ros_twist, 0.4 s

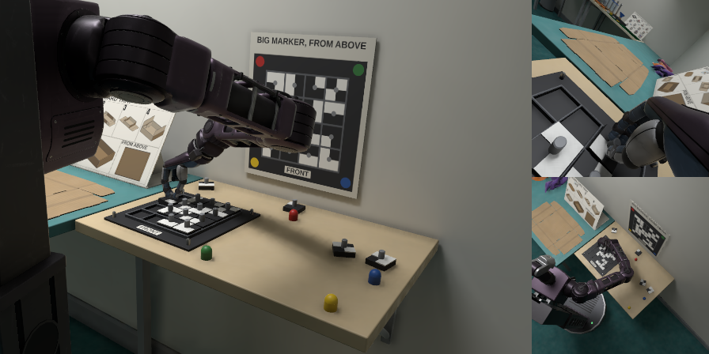R 488 -20 40, -4 11 -99, 22 97 10, 4, tips 12 31 105, 21 47 106, 5 48 105, -8 34 50, -18 34 45. Base. Camera -483 -465 404, 94 21 -28, 23 -97 6

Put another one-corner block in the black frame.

twist: {linear: {x: -0.003, y: 0.008, z: -0.007}, angular: {x: -0.14, y: -0.07, z: 0.00}}
gripper: {position: 0.000}
thumb: {thumb_x: 0.000, thumb_y: 0.000, thumb_z: 0.000}
index: {index_x: 0.000, index_y: 0.000, index_z: 0.000}
middle: {middle_x: 0.000, middle_y: 0.000, middle_z: 0.000}
ring: {ring_x: 0.000, ring_y: 0.000, ring_z: 0.000}
little: {little_x: 0.000, little_y: 0.000, little_z: 0.000}
cmd_vel: {linear: {x: 0.000, y: 0.000}, angular: {z: 0.000}}
